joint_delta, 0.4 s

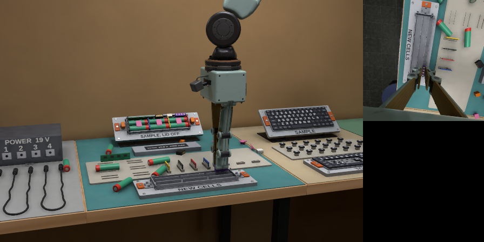R joints 22 34 113 0 34 -23, 674 -264 53, 0 0 -100, 1 -100 0, 10. Torso joints 15. Base. Camera 1064 738 421, -26 -93 -24, -96 27 0

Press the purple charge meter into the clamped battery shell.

R501510503499486500490 B500500500
